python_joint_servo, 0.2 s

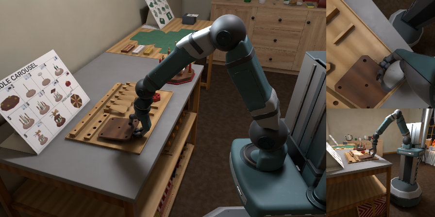R joints 26 23 115 30 171, 523 -234 796, 72 -24 -65, -63 16 -76, 4, tips 18 42 105, 21 61 126, 4 60 125. Torso joints 474. Base. Camera 405 637 1486, -2 -83 -56, -100 2 -1
arm.servo_j([0.450, 0.404, 1.999, 0.523, 2.977])
arm.gripper.move(0.004)
arm.move_thumb(0.018, 0.042, 0.105)
arm.move_index(0.021, 0.061, 0.126)
arm.move_middle(0.004, 0.060, 0.125)
torso.move(0.474)
base.move(0.000, 0.000, 0.000)

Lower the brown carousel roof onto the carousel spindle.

arm.servo_j([0.448, 0.391, 2.035, 0.431, 2.978])
arm.move_thumb(0.018, 0.042, 0.104)
arm.move_middle(0.005, 0.060, 0.125)
